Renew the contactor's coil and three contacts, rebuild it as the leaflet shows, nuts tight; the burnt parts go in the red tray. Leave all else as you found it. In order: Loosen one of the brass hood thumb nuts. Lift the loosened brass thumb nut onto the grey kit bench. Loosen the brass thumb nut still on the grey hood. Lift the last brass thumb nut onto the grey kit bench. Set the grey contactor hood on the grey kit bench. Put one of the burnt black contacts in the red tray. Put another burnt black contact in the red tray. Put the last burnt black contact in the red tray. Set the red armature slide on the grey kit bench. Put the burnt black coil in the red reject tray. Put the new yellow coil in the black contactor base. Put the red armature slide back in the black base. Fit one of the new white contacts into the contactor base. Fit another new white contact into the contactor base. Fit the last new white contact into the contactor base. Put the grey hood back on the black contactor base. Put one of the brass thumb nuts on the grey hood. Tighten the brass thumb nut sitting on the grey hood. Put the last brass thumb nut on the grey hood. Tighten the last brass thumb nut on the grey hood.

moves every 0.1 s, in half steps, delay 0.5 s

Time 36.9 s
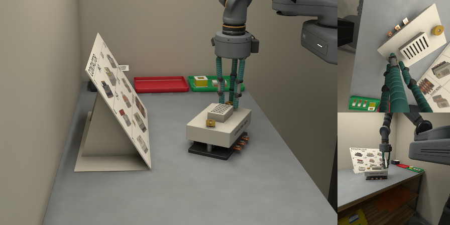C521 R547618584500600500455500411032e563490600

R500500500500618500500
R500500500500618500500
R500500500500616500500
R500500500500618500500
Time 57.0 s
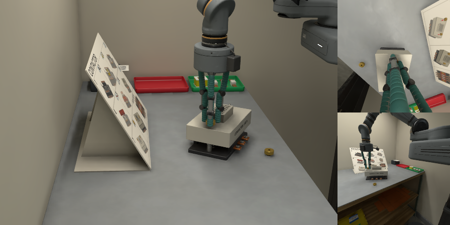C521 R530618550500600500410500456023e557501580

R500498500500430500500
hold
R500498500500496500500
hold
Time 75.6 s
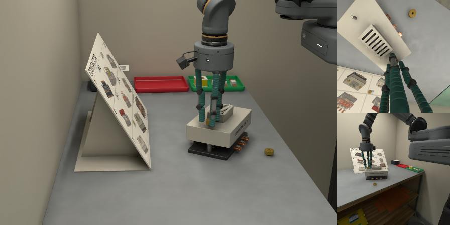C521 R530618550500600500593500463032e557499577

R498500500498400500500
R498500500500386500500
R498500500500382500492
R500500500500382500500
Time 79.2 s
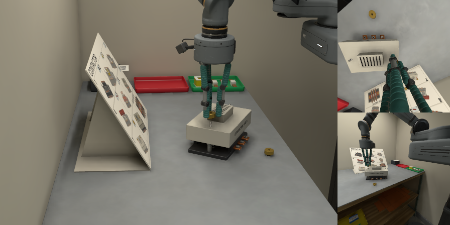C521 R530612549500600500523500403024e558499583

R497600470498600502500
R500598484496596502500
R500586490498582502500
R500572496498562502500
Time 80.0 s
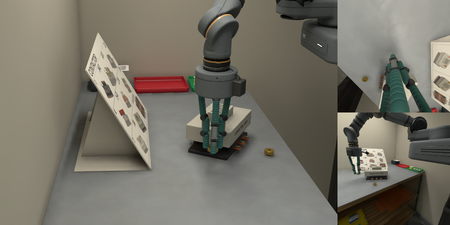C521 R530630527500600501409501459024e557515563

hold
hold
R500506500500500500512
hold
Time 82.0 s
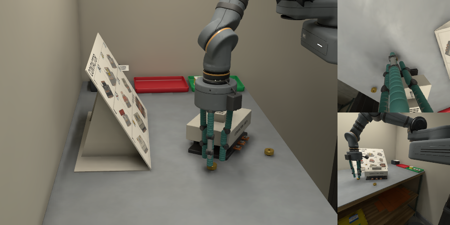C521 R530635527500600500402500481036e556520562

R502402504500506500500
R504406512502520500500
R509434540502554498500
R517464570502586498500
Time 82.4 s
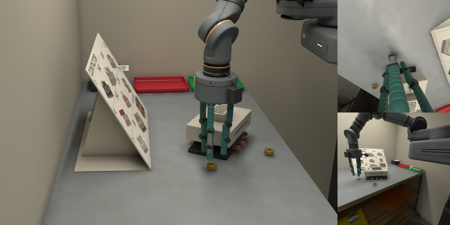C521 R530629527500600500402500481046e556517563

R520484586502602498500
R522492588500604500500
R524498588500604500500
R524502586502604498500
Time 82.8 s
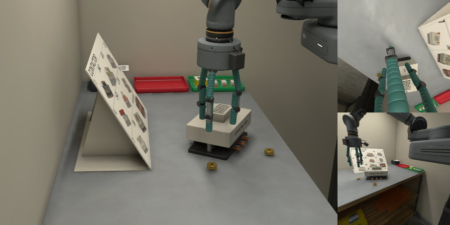C521 R531609529499600499400499492080e560504568

R522508582502602498500
R517514576502594498500
R513522554500566498500
R509528528500538498500
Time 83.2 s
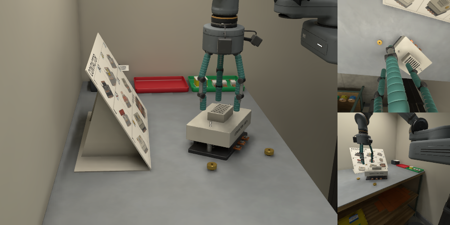C521 R536605547499600499421500562082e563493580

R504520510502516500500
hold
R500500498
R500500500
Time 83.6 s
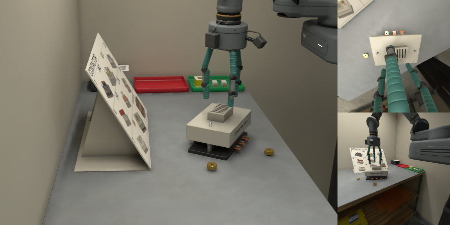C521 R540607564500600500481500598082e565488591

R500502500
R500510500
R502518500
R502522500
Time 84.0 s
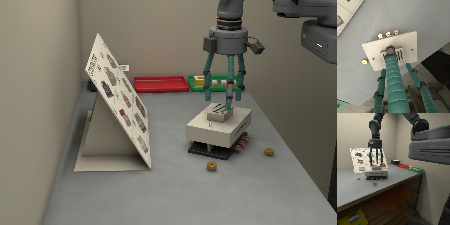C521 R541611566500600500492500600082e564488591

R500522498e494516496
R500524500
R498522500
R500514500
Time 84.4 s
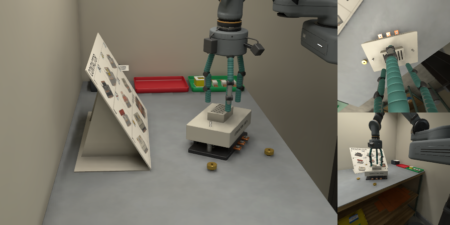C521 R541612566500600500492500600082e563489590

hold
hold
hold
R500500500500500500473
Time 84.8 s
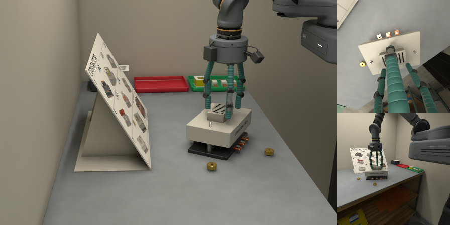C521 R541617566500600500492500600082e562493589

hold
hold
hold
hold
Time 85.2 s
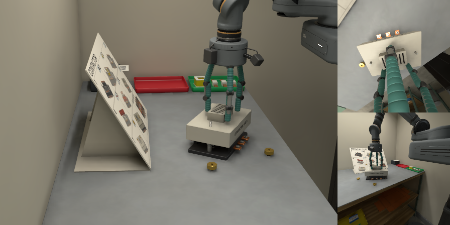C521 R541618566500600500492500600082e561494588

hold
hold
hold
hold
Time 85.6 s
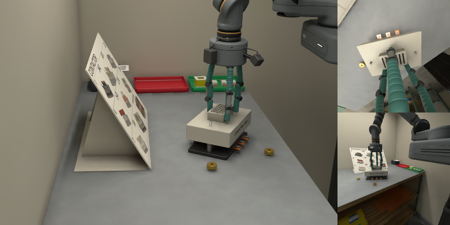C521 R541618566500600500492500600069e561494588

hold
R500486500
R500468500
R500442500
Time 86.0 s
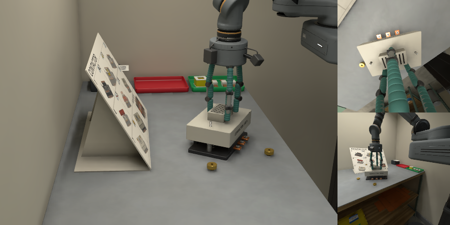C521 R541618566500600500492500600068e561494588

R500426504500502500500
R498426522500514500500
R495438546500528500500
R489460574500542498500
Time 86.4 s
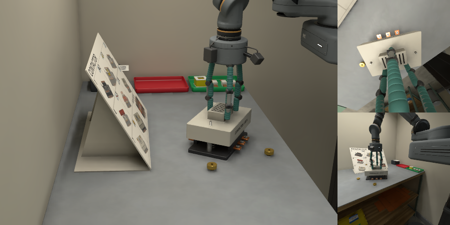C521 R541617566500600500492500600068e561493589

R488480594500552498500
R486494604500556498500
R486498602502556500500
R488500602502558500500
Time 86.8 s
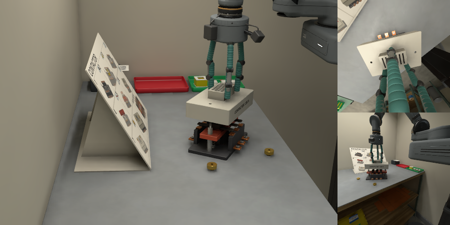C521 R541602569499600500499500600068e567485596

R488502602502558500500
R488506602502556500500
R486514598502554500500
R491542570502540500500
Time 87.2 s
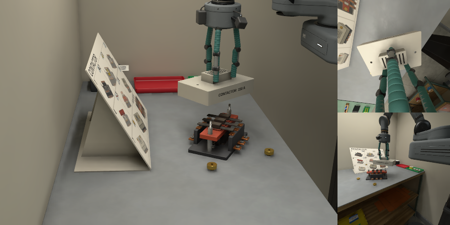C521 R538598589500600499537501593068e569479611

R495570538502522500500
R498588514502510500500
R500590500
R502578498
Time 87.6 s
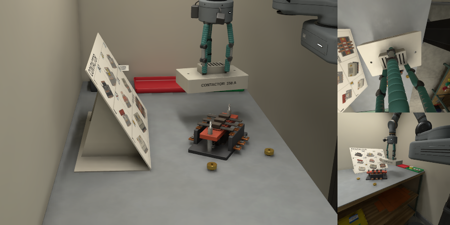C521 R536599611500600499573500568068e569478624

R502564500
R500544500e474538493
R500528498e490528498
R500512500
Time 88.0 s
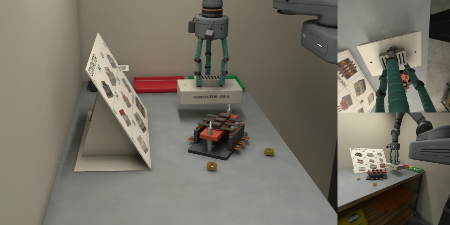C521 R535615619501600500583499556068e558485627

R502504500
hold
hold
R500506498500498500514
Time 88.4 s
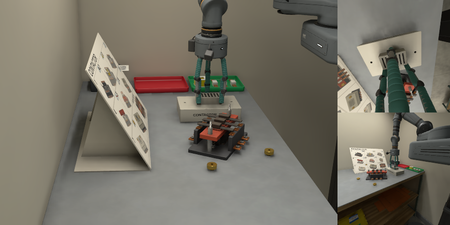C521 R535628619501600500583500556068e547496623

hold
hold
hold
hold
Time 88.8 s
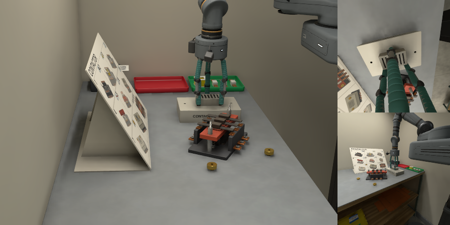C521 R535628619500600500583500556068e547497623

hold
R500492500
R500480500
R500468500
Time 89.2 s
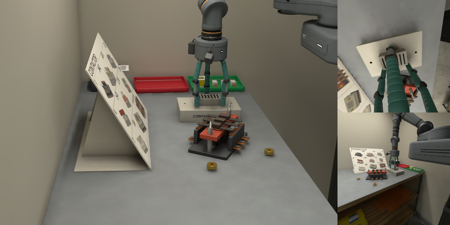C521 R535629619500600500583500556082e546497622

R502462500
R502468500
hold
R498498500
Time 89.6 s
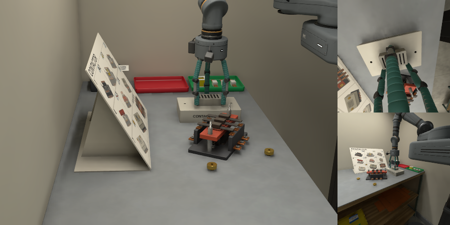C521 R535628619500600500582500557082e547497623

hold
hold
R500482500500498500460
R502462496502490500460
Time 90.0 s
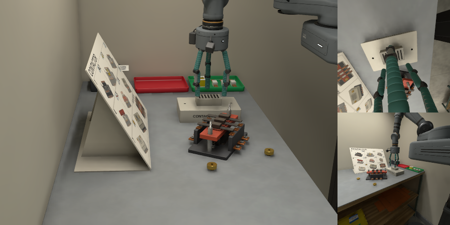C521 R536621619500600500583500557082e552491624

R504448478504474502460
R507446456508456502460
R511462430512446502460
R512482410512440504466
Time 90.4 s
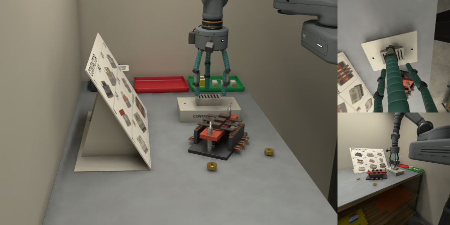C521 R535621619500600500582500557082e552491624

R514494400512438506500
R514500400510438508500
R514504400508438510500
R514508406506442510500
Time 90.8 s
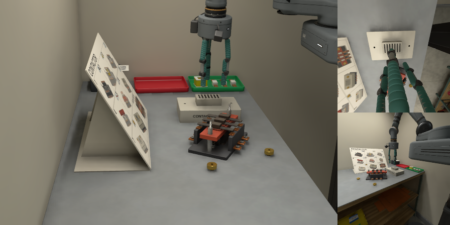C521 R536610613498600504567498574056e560484622

R510520422504452508500
R507534444504464506500
R503540472502480502500
R502536492
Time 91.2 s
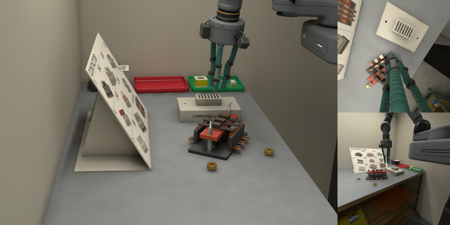C521 R539609591490599510526493596026e566483605

R500522502498500500500
R500508502
R500500500
hold
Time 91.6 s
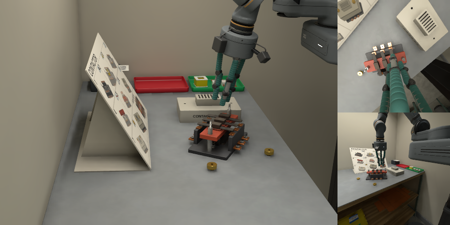C521 R541614576482598510494489599026e569488590

hold
hold
R500506500
R502514500
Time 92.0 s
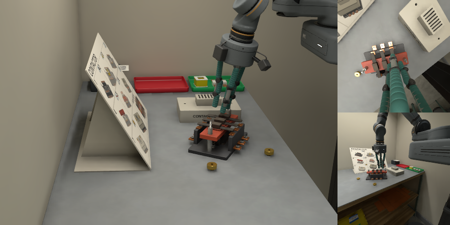C521 R541618576481598510493489599026e568492588

R502524500
R502528498
R500520500
hold
hold
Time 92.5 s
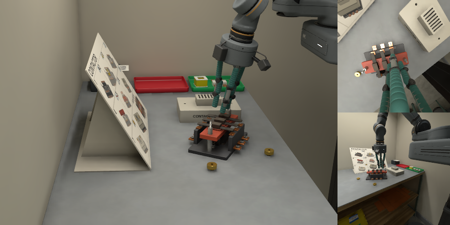C521 R541619576482598509494489599026e567492588

hold
R500500500498500500488
R500500500
R500500500500500500500
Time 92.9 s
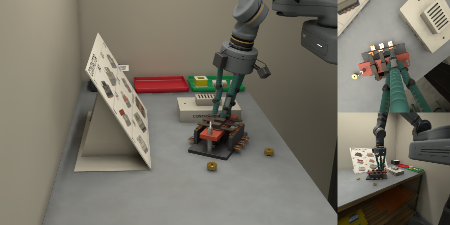C521 R541624575482598510494489599026e566496586

hold
hold
hold
hold
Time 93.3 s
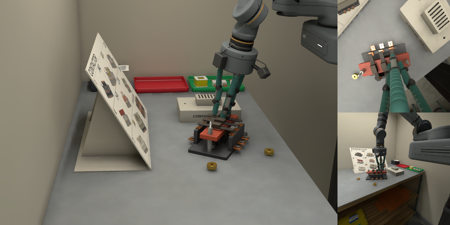C521 R541624575482598509494490599024e566496587

hold
R500490500
R500474500
R500454502
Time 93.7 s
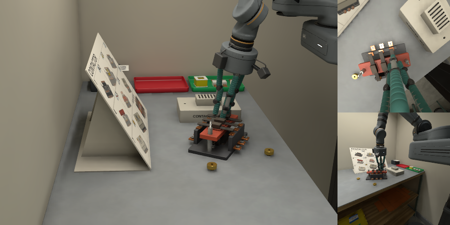C521 R541624575482598509494490599022e566496587

R498434506
R493438530502496500500
R479462568506492498500
R468482597506490498500
R464492605506488498500
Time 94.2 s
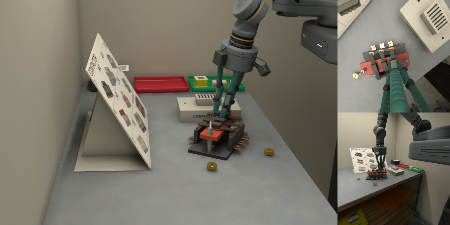C521 R541621575481598509493490599021e567494587

R466496605506488498500
R468498603506488498500
R466498603506488500500
R466500605506488500500
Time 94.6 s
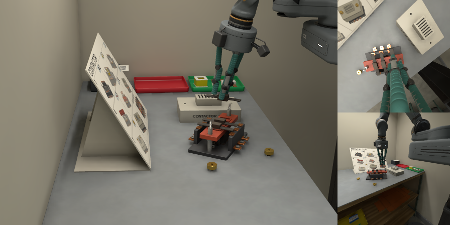C521 R539609582481598510490488599021e569484596

R466500605506488500500
R466500603506488498500
R464502601506488500500
R464504601508488500500
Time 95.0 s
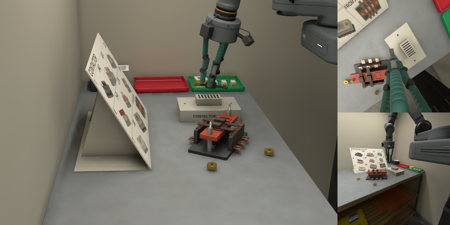C521 R532608605482598511481486597021e565482612

R466504603508488500500
R466506603506488500500
R464508603506488502500
R464508603506488502500
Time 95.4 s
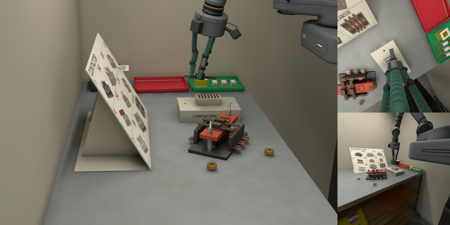C521 R525609628483598513472482594021e561483627

R464510603506486500500
R464512601506488500500
R464514599508488502500
R464516601508488502500
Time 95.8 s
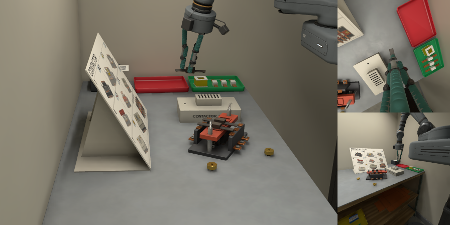C521 R518610650482597515463479590021e557485641

R464522601506488502500
R464528599506488502500
R466536587506488502500
R471542571506490502500
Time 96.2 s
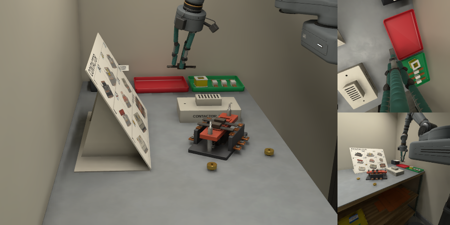C521 R512613672481597517454476586021e553490654

R479544546504492502500
R488542522
R494530506
R496514498
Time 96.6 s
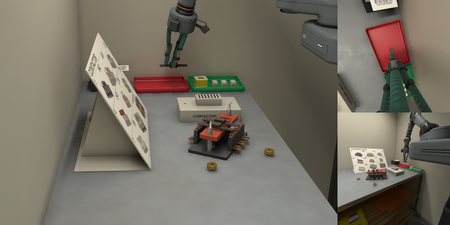C521 R505619694479596519447472580021e549498668

hold
hold
hold
hold
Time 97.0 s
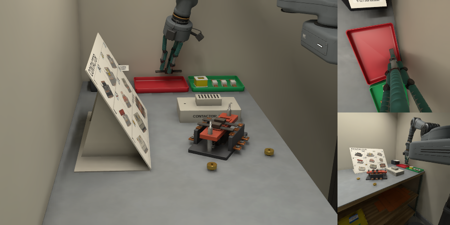C521 R501629705477595520442470576021e546508676

hold
hold
hold
R504508496
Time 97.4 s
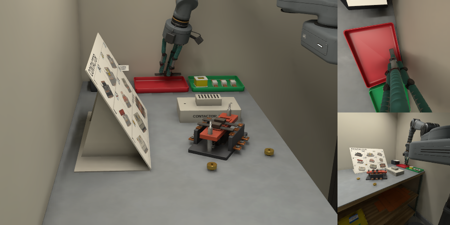C521 R501631705477595521442469576021e545509676

R508518494502500500500
R506524496
R502528498
R500524500
R500518500
R500508500
hold
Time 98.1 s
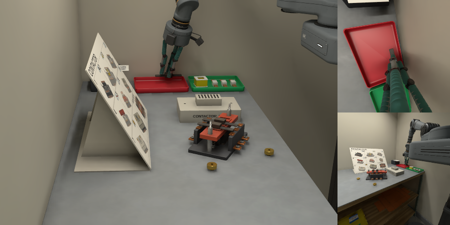C521 R502632704477595521442469576021e545511676

hold
R500504500498500500510
R500504500500500500505
R500504500500500500500
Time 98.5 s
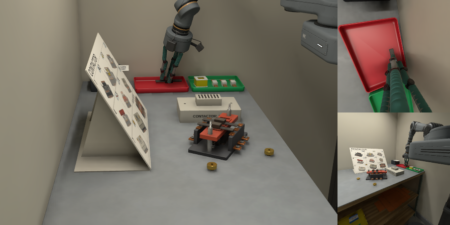C521 R502638704477595521442469576022e545515678

hold
R500498500
R500480500
R500458500
